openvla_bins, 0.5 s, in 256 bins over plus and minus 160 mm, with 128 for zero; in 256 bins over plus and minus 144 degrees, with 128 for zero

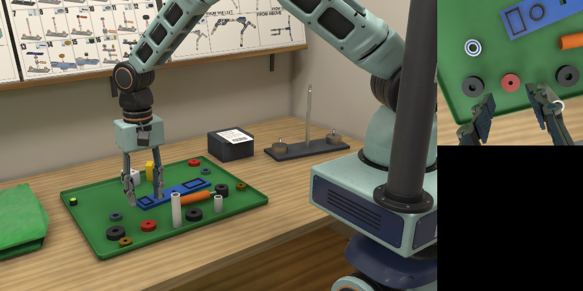R -172 113 1016, 2 93 36, 85 -21 48, 52. Base. Camera 568, -2 -93 -36

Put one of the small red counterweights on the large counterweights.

129 157 141 128 128 128 96 128 128 128
